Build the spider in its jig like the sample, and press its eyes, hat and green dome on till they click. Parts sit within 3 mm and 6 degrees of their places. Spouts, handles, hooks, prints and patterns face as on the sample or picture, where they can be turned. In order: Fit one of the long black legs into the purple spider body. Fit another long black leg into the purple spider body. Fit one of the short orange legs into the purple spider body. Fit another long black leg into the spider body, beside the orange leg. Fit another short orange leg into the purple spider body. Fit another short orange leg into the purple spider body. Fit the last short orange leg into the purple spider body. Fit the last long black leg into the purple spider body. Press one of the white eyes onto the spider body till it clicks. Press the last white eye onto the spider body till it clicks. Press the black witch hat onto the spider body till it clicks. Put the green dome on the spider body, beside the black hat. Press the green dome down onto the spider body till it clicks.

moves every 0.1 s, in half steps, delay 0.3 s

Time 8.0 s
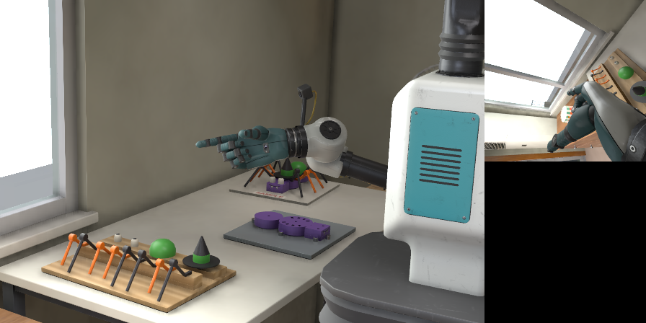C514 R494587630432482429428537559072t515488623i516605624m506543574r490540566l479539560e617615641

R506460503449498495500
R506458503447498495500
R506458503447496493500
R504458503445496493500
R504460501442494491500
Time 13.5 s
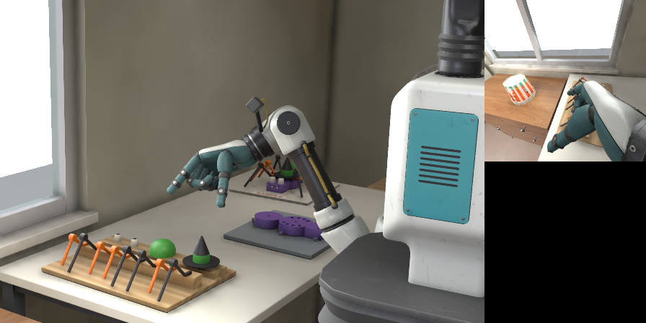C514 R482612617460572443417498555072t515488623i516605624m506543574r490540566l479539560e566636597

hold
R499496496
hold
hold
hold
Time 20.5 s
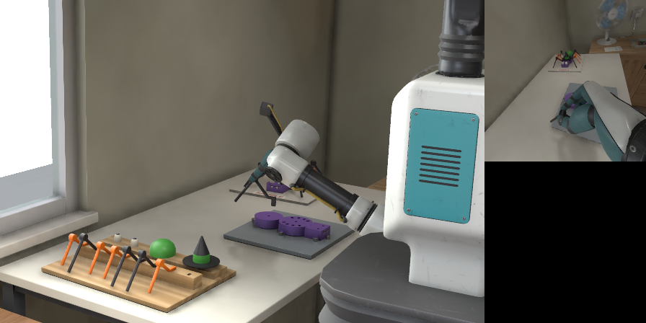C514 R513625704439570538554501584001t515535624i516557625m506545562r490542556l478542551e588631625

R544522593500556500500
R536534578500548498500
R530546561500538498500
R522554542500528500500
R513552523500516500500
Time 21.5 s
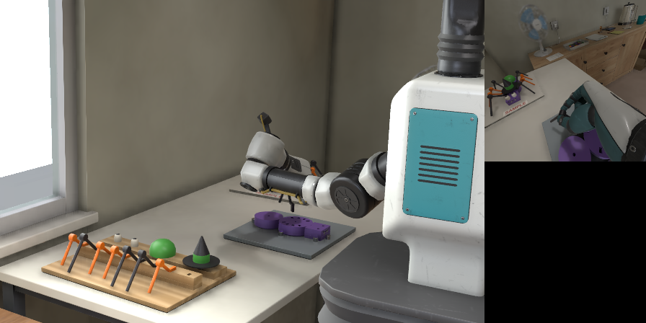C514 R532640743482569570597500525001t515535624i516557625m506545562r490542556l478542551e563612638

R502506498496508501500
R501506496496508502500
R501504494
R501502496
R501500496
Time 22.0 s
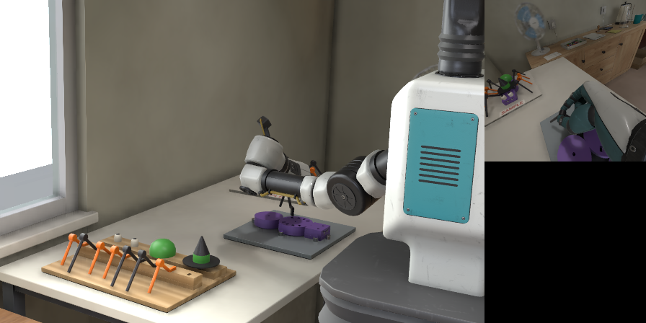C514 R533643743484570570598501522001t515535624i516557625m506545562r490543556l478542551e561610638

R502502498
R499502496
R499500496
R501498496
hold
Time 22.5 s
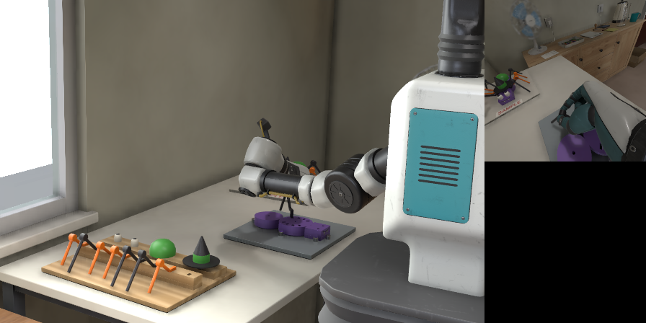C514 R533644743485570569598502520001t515535624i516557625m506545562r490543556l478542551e560609638

hold
hold
hold
hold
R502494498
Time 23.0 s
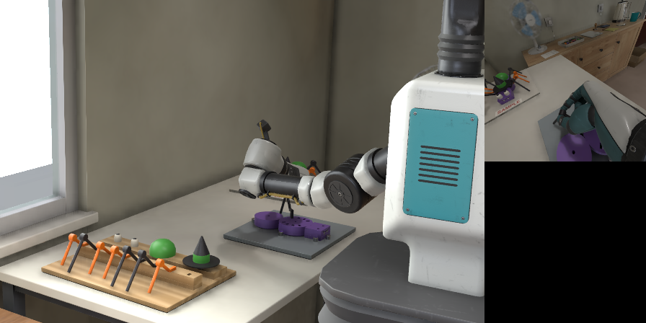C514 R533645743485570569598502520001t516535624i516557625m506545562r490543556l478542551e560609638

hold
hold
R501494496
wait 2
R501492496
R501486496
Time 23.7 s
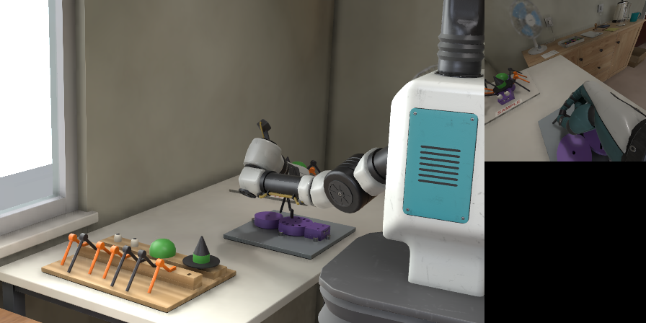C514 R533645743485570569598502520001t515535624i516557625m506545562r490543556l478542551e560609638

R502484498
R502486498
hold
R501492496
hold
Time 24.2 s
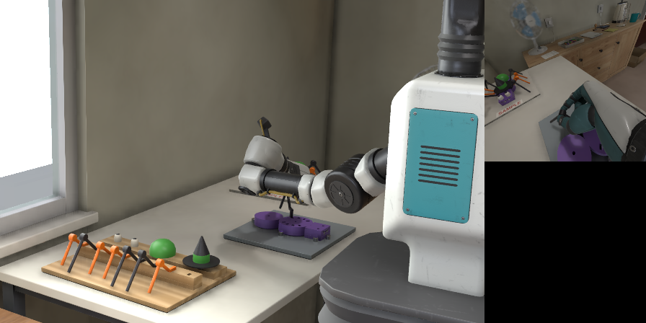C514 R533643743485570569598502520001t515535624i516557625m506545562r490543556l478542551e560609638

hold
hold
R502496498501500496500
R501498496501500494500
R499500496
R501500496
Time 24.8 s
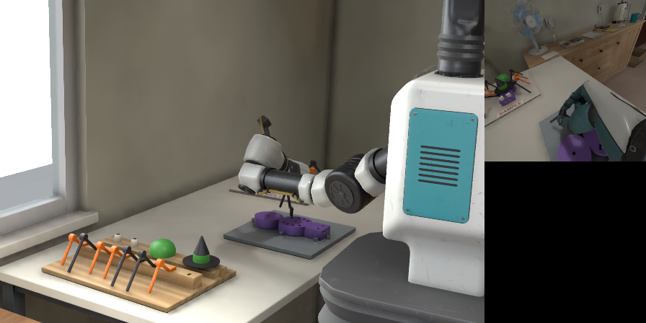C514 R533643743485570569598502520001t515535624i516557625m506545562r490543556l478542551e560609638

R502500498
R501502496
R501502496
R501502496
R502500498
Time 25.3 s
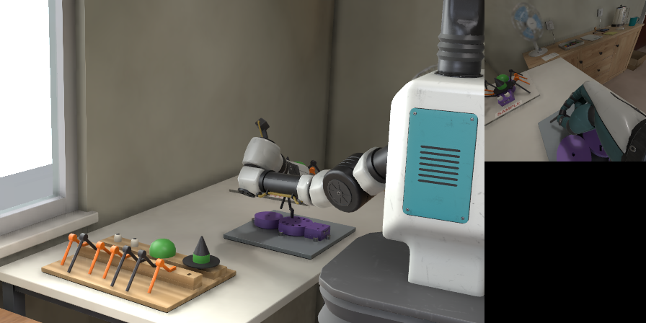C514 R533644743487570570598499520001t515535624i516557625m506545562r490543556l478542551e559609638

hold
hold
hold
R501498496t501505498i501494498
Rt499500500i500499500
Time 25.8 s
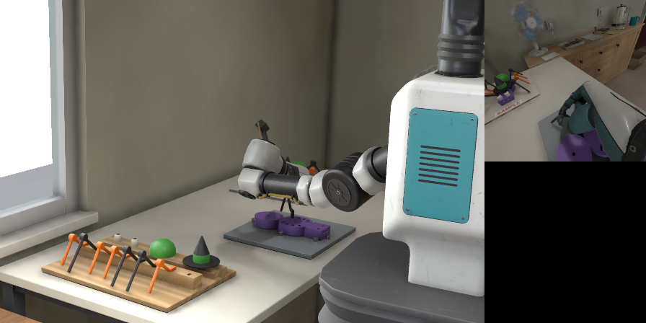C514 R533645743487570570598499520001t516535624i516557625m506545562r490543556l478542551e559609638

R501498496t500498500i500502500
R503496494t500496500i500505500
R504494485496500499500
R505490477492498497500t500498500i499504500m500500501
R505490475488496498500m500500502r500500503l500500503
R507492475488496498500t499500500m500498507r500498506l500498504
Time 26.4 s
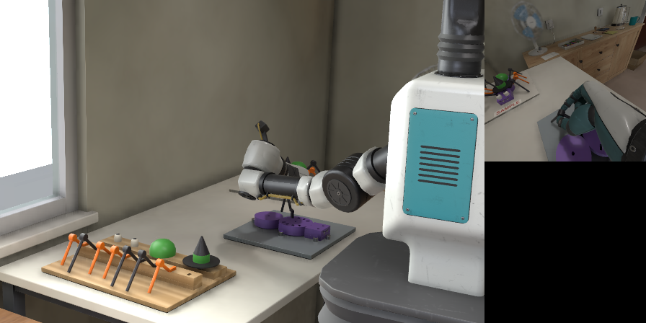C514 R533645743487571569598499520006t516532624i516560625m506545562r490543556l478542551e559609638

R504494483m500498508r500499504l501497506
R503496490m500499504r500498506l501498503
Rt500499500m500500502
Rm500500502r500498503l500500502
Rm500501503r500500502
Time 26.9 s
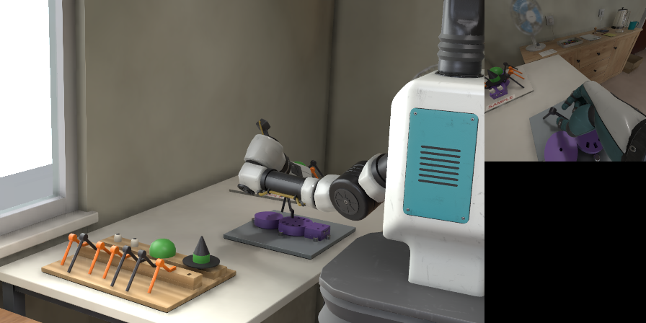C514 R534645738487576563598499522008t515531624i516564626m506543569r490542561l478540556e563613637

R501496492498500500500t500504500i500495500m500500504r500500502l501499503
R504498483494500501500
R507502477492498499500i500494500
R509504475492498499500t500503500i501494500
R507510475492498499500t500503500i501494500
R507514477492498499500i501494500
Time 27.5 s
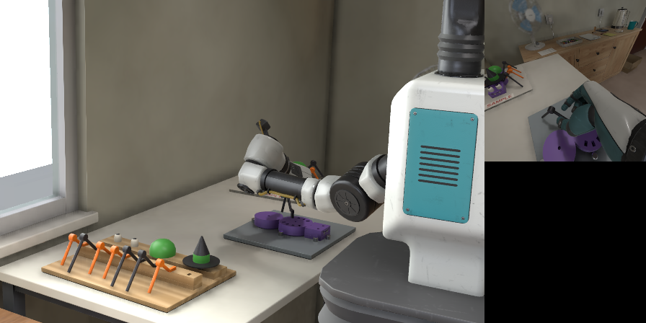C514 R534645737487578562598500522004t515532624i516560626m507543574r490540566l479539559e563613637

R504520483494498499500t500503500i501495499
R503518492t500504500
R501518494
R501514496t500504500
R503510496t500504500
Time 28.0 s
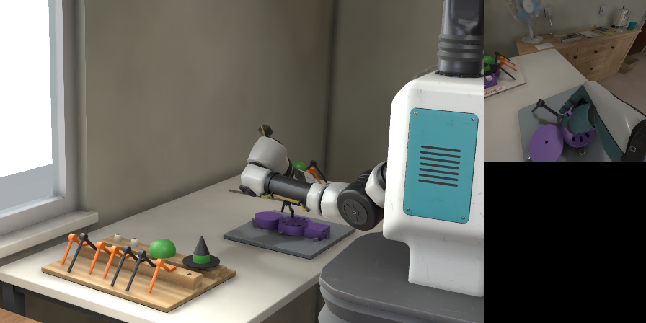C514 R536649731486582556597500524000t515536624i517552626m507543574r490540566l479539560e567617635

R503514496
R501514496t500505499i500496499m500500499r500500498l500501499
R499516496t502519492i503481492m500500497r500500497l500500498
R499514496t504532483i506468482l500500497
R500510498t503527487i505474486m500500497r500500497l501500497
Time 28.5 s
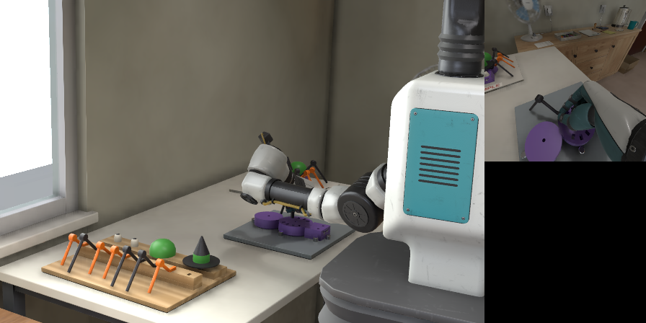C514 R536653731486582556597500524000t515540625i517552625m507543574r490540566l479539560e567618634

Rt502521491i504478490m500500497r500500497
R502504498t502516494i503483493m500500497r500500497l500501498
Rt502510496i502489496r500501498
Rt501507498i501493498r500501499
Rt501508497i501493497m500500501r500501501l500500501
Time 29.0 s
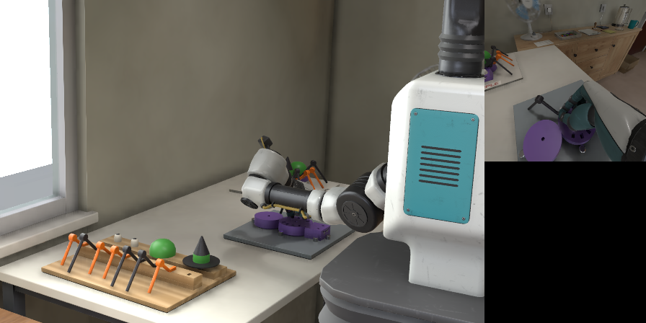C514 R536655731486582556597500524000t515542624i517550625m507543570r490540562l479539556e566618634

R502500498m500500502
R500486498t501505498i500498499m500500503r500500502l500500502
R497466494498498500500t501497499i499508501m500500504r500499503l501499502
R486438482500488500500t500492500i498515501m500500504r500499503l501499503
R469424462500474498500i498516501r500499503
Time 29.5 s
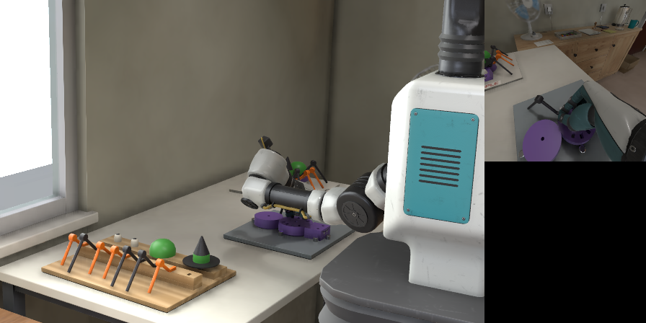C514 R536655731486582556597500524000t515539625i517548625m507543569r490541561l478540556e566618634

R445434437498456498500t500494500i499511499r500500502l500500502
R427454417496442499500
R415472406496434497500
R411484405496430497500
R411494407496430497500
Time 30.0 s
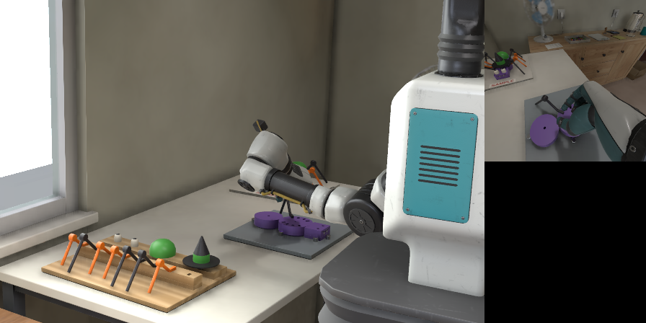C514 R529643724478583552592500540007t515531625i515562625m507543574r490540566l479539559e570622632

R411496407498430496500
R411496407498430496500
R411496407498430496500
R409496407498430496500
R409496407499430496500
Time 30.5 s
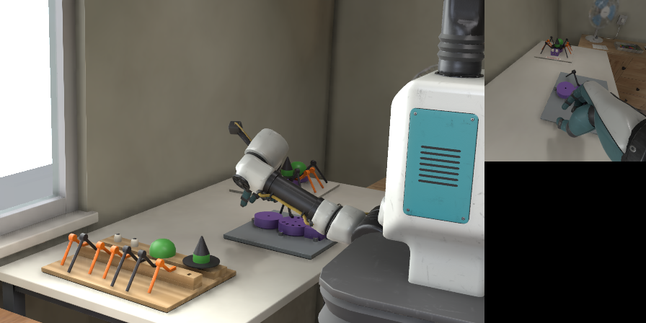C514 R508640702458585530558500582008t515530624i516564625m507543574r490540566l479539560e572631619

R407496407499430496500
R407496407499430496500
R405496407499430496500
R405496405501430496500
R405496403501428496500
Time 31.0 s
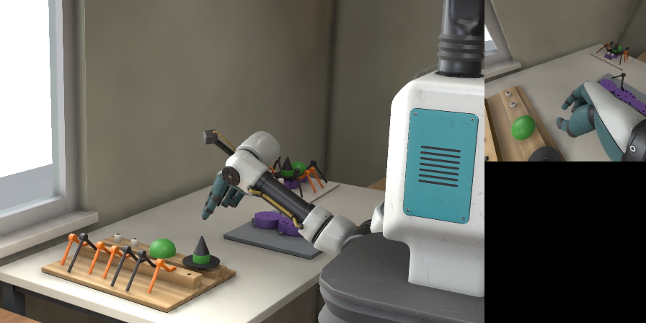C514 R482640675452588497494500600009t515530624i516564625m507543574r490540566l479539560e565633607

R407496405503430496500
R412496413504436498500
R423498421502444498500
R446506442502458498500
R467514464502474500500
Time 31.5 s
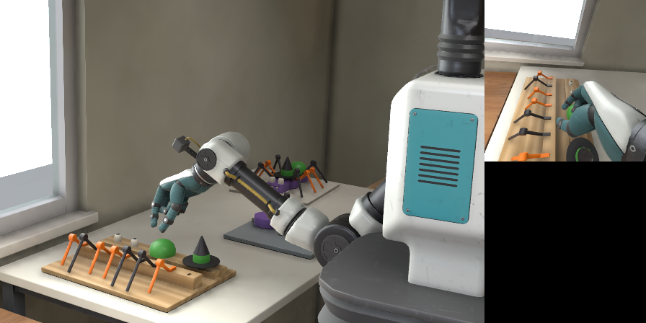C514 R459639651466590472437500578009t515530624i516564625m507543574r490540566l479539560e550627601

R488512485
R497504494500498500500
hold
hold
R502496498500500500500
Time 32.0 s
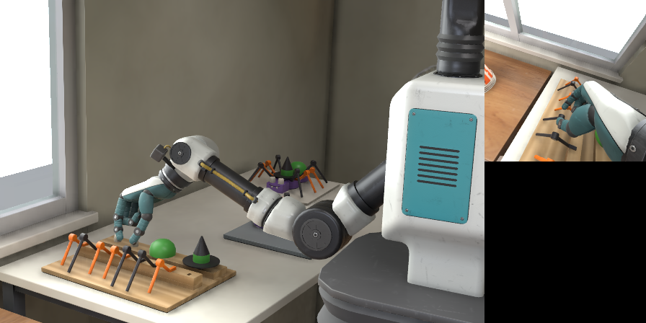C514 R446642638477591465416500554009t515530624i516564625m507543574r490540566l479539560e542621599

hold
R502502498
R502512498
R502520498
R502520498
R502516498
hold
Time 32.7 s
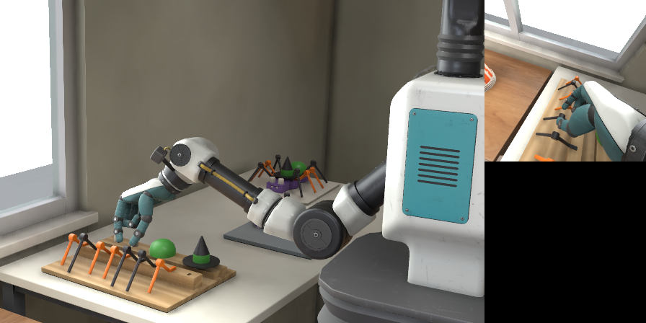C514 R446643638477591464416500554009t515530624i516564625m507543574r490540566l479539560e542621600

hold
hold
Rt500504500i500497500
R500498498
Rt500504500i500496500
Rt500504500i500496500
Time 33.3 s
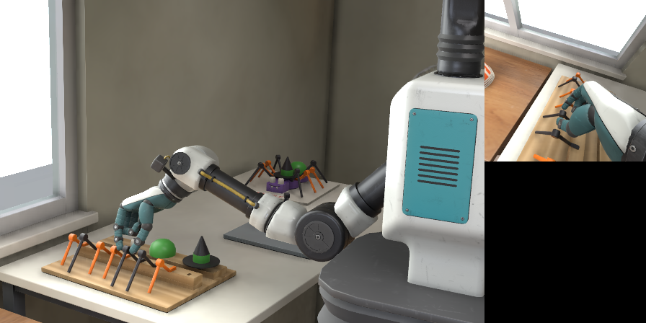C514 R446647638477591464416500554009t515530624i516564625m507543574r490540566l479539560e543622599

Ri500496500
R502494498t500504500i501496500
R502482498t500503499i500497499
R502464498t500507497i501493497m500500498r500500498l500500498
R507448505500502500500t501510496i502490496m500500497r500500497l501500497
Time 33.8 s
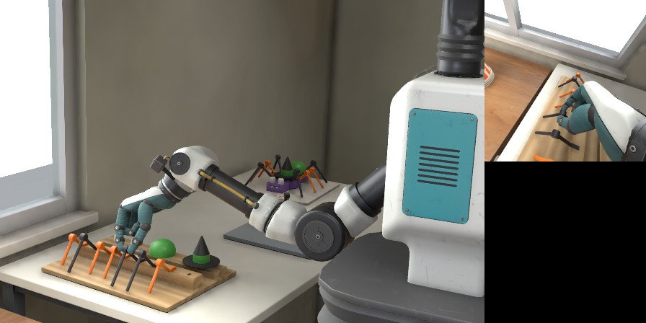C514 R446647638477591464416500554002t515535624i516559625m507543574r490540566l479539560e543622599

R518440516500504500500m500500497
R544446545500512500500t501510497m500500497r500500497l501501497
R570456572500520500500m500500497r500500497
R584474590498524500500m500500497l500500498
R589486595498526500500m500500497r500500497l500500498
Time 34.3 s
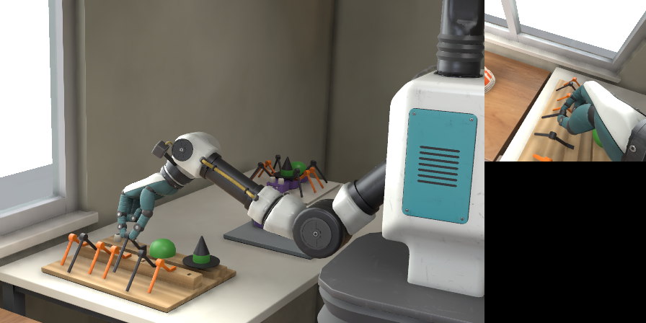C514 R448639640477591465417500555000t515536624i516558625m507543571r490540563l479539557e542621601

R591494597500528500500
R591496595500528500500t502510497m500500497r500501497l500501498
R589496595500526500500
R589496595500526500500m500500497l500501498
R589498595500526500500m500501498r499501498
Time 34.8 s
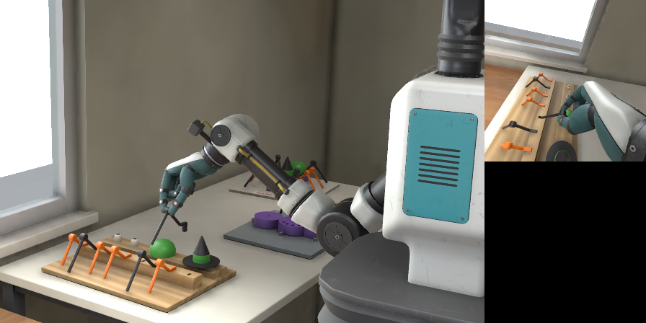C514 R468633662470590470430500571000t515536624i517558625m507544567r490540559l479540554e557625616

R589496595500526502500
R591496597500528502500
R591496597500528500500m500501499r500502499l500501499
R591498597500528500500
R587500594500526500500
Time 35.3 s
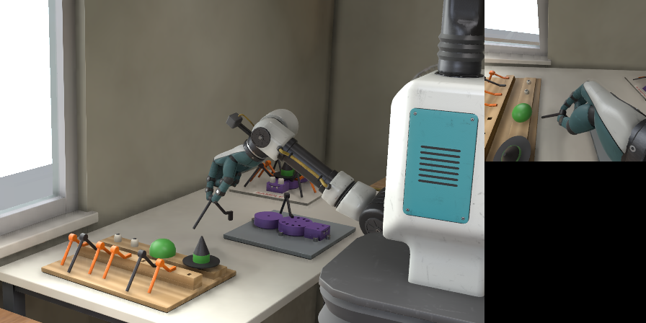C514 R490633688463590477448500586000t515536624i517558625m507544564r490541556l478541551e580623633

R580512584500524500500
R566524570500520500500
R544534545502514500500
R521534519502508500500
R507524505
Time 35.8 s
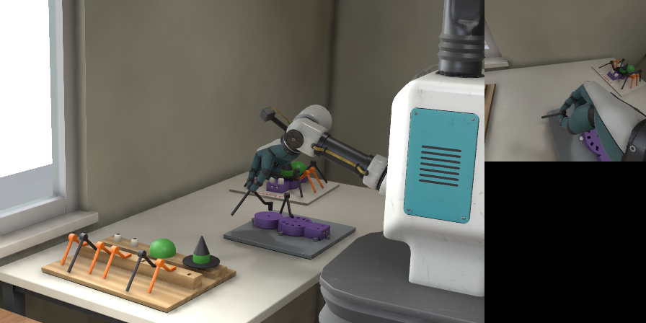C514 R512634713458590486469501595001t516536624i517558625m507545563r490543556l478542550e600613646

hold
hold
hold
hold
R499496496
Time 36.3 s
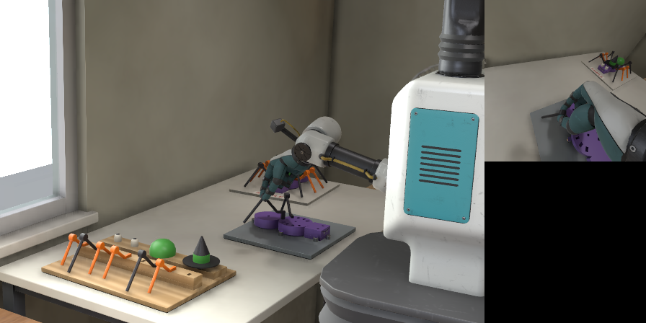C514 R518641719457590489476500597001t516536624i517558625m507545563r490543556l478542550e604613646

R498496496
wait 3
R499498496502504498500
R499500494506508497500
R499502494506508497500
R501504496504506498500
R502504498
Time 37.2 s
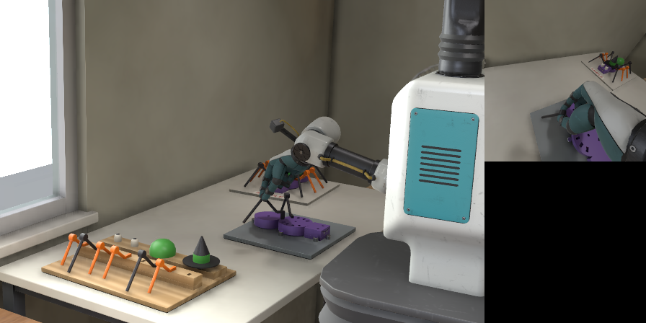C514 R518641719458590490477500597001t516536624i517558625m507545563r490543556l478542550e603613645

R502504498t503510497
R500504498
R499502496
R499502496
R502502498
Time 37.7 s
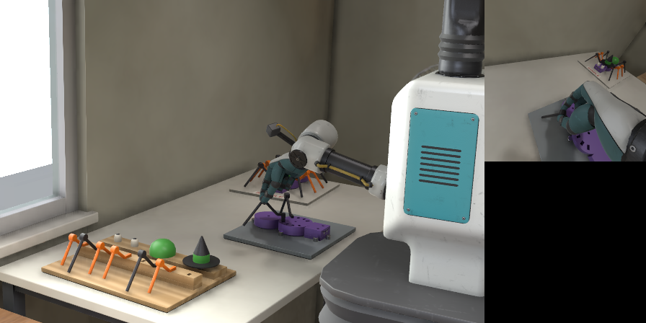C514 R518643719459591494481498598001t516536624i517558625m507545563r490543556l478542550e602616643

R502502498
hold
hold
hold
Rt500505499i500495499
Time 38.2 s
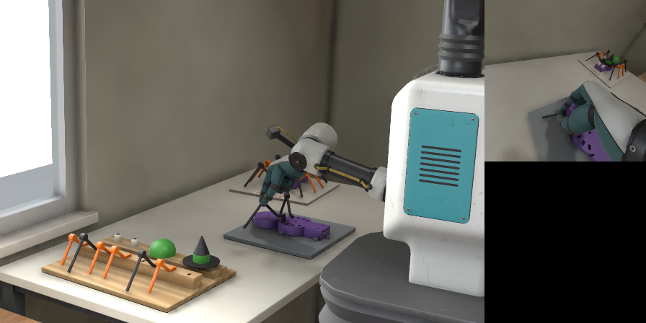C514 R518644719459591494481498598001t517536624i517558625m507545563r490543556l478542550e602616643

R502500498t499500500i500499500
Rt500498500i500502500
Rt500497500i500503500
R510494501500498500500
R519492504498496500500
R525492505t499498500i499501500m500500503r500499502l500499501
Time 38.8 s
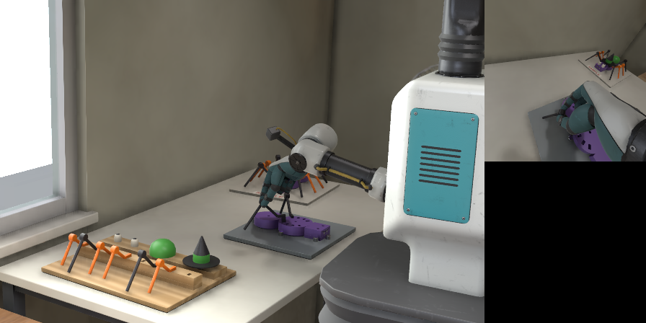C514 R518645719459591494481498598003t517534624i517559625m507545563r490543556l478542550e602616643

R525494503498496500500t499498500i499501500m500498507r500498506l501498505
R516494502i499502500m500497506r500498505l500498504
R506494499m499499506r500499507l501498506
Rt499499500m499501504r500499505
Rm500501504r500499504l501500504
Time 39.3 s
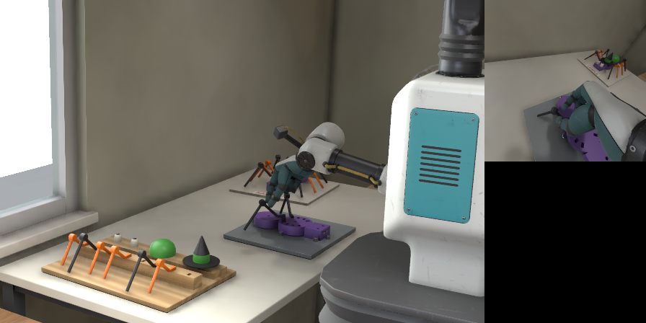C514 R522645720459591492479499598007t516531624i516562625m507545566r490542558l478541552e607613645

Rr500500502l500500502
R504498499t500504500i500495500m500500502r500500501
R512500500l500500501
R518502502500498502500i500495500
R520502501t500504500i501494500
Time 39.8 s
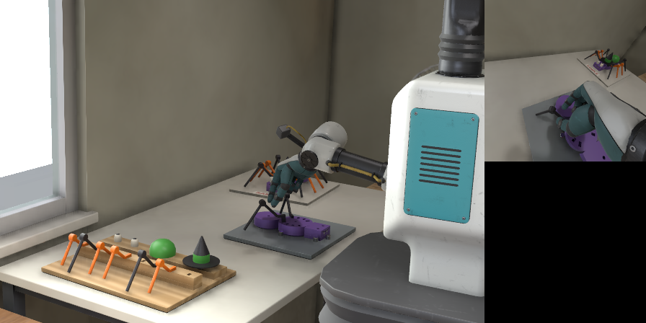C514 R523644720459591491478499598008t515530624i515564625m506544573r490540565l479539559e608612645

R520504501500498500500i501495500
R518506502t500503500i501494500
R516512502498498500500t500504500i501495499
R512514502
R508516501500498500500t500504500
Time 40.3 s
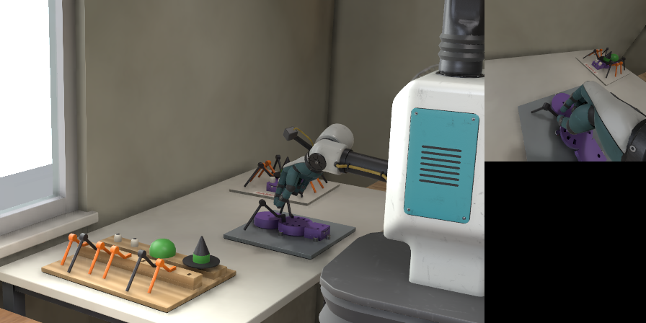C514 R527646721459591491477499597000t515536624i516556626m506544574r490540566l478539560e613609646

R504518498t500504500i500499500
R501516496t500503499i500498499
R502512498t501516494i502484494m500500498r500500498l500500498
R502512498t502521491i504478490m500500497r500500497l501500497
R502516498t503530485i506470484m500500497
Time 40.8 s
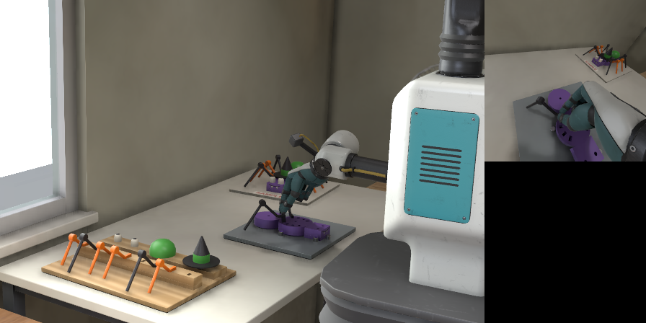C514 R530650722459590490476500597000t515540625i517553625m506544574r490540566l478539560e615609646

R502518498t505538477i508463475m500500497r500500497l501501497
R502518498m500500497r500500497
R502518498m500500497l500500498
R500516498m500500497r500500497l500500498
R500512498m500500497l500500498
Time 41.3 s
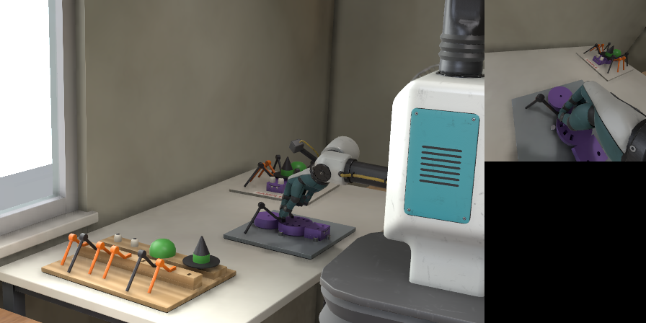C514 R530653722458590490476499597000t515542624i517550625m506544571r490540563l479539557e614611645

Rm500500497r500501497l500501498
Rm500500497l500501498
Rl500501498
Rm500501498r499501499
R500504498
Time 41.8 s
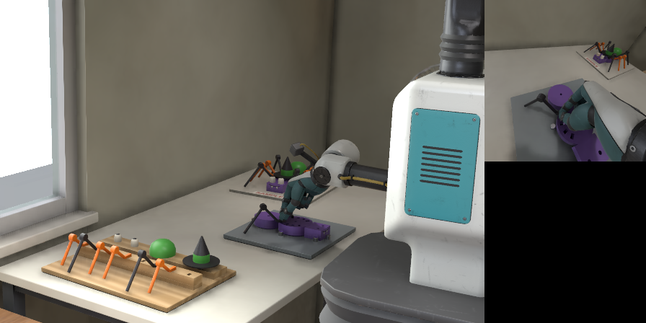C514 R530655722458590490476500597000t515542623i517550625m506544566r490540559l479540553e613612644

R500490498t504526486i505475485m500500502r500500501l500500501
R497470494500498498500t502504497i501497497m500499507l501499505
R486444482500488498500t501487501i498514500m500500508r500499506
R471426461502474498500t501485502i498515501m500500506l501498506
R451432432502452498500t500487502i498513501m500500502l500499504
R431450406501434496500m500500502r500500502
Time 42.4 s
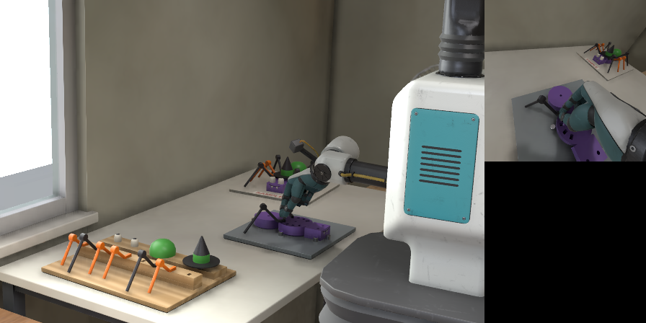C514 R530652722459591489475500597000t515542623i517552625m506544568r490541558l479540554e614611645

R422470395503424496500m500500502r500500502
R418484394503422496500r500500502l500500501
R417492392503422496500r500500502
R417496392504422498500m500499501
R417496390506420499500
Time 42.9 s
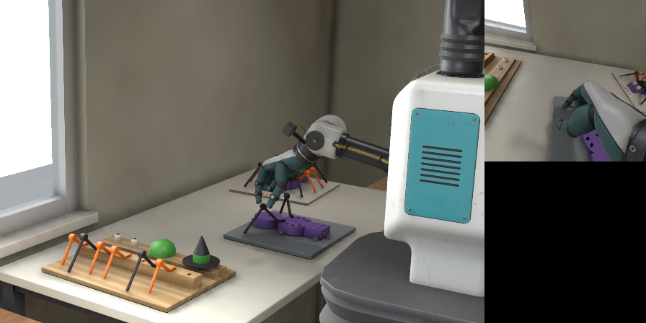C514 R516640701472592474431500573012t515528625i515566625m506544573r490540564l478539559e612607648

R419496390506420499500
R419496388506422499500
R419496388506422499500
R419496388506422501500
R421494387506422501500
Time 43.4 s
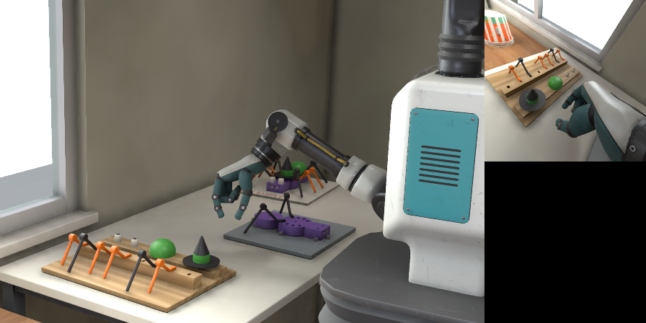C514 R495640674496594466401500512012t515527625i515566625m506543574r490540566l478539560e585617641

R421494385506420503500
R423494387506422503500
R428496394504428503500
R438498407504436503500
R457506433504454503500
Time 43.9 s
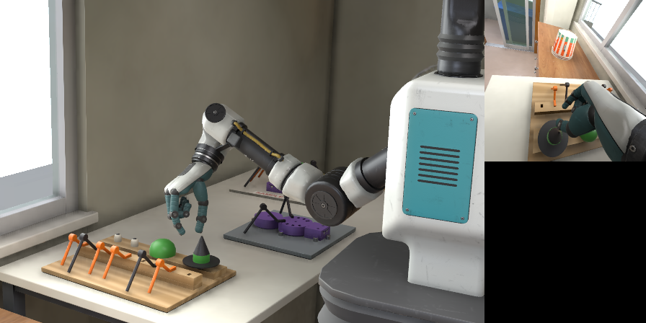C514 R475640646516596475416500446012t515527625i515566625m506543574r490540566l478539560e550613626

R476514457502472504500
R491512481500488502500
hold
hold
hold
